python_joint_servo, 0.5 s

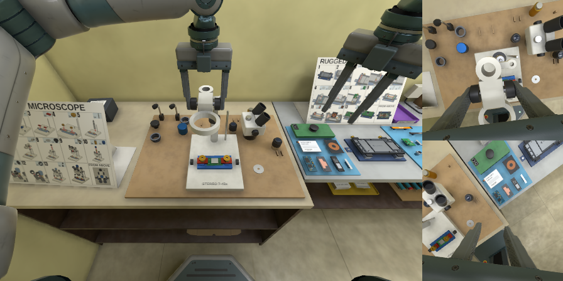R joints 114 60 -84 119 -66 106 108, 466 -325 299, 0 0 -100, -71 -71 0, 51. L joints 110 18 -91 98 109 -93 -100, 554 15 259, 0 1 -100, -1 -100 -1, 90. Torso joints 618. Base. Head 0 48. Camera 135 -2 561, 67 0 -74, 0 -100 0
right.servo_j([1.985, 1.050, -1.475, 2.079, -1.158, 1.855, 1.885])
right.gripper.move(0.051)
left.servo_j([1.920, 0.316, -1.590, 1.713, 1.911, -1.617, -1.752])
left.gripper.move(0.090)
torso.move(0.618)
base.move(0.000, 0.000, 0.000)
head.move(0.001, 0.835)

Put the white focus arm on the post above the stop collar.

right.servo_j([1.987, 1.050, -1.474, 2.080, -1.156, 1.855, 1.887])
left.servo_j([1.888, 0.254, -1.613, 1.674, 1.872, -1.575, -1.732])
left.gripper.move(0.077)
head.move(-0.002, 0.834)
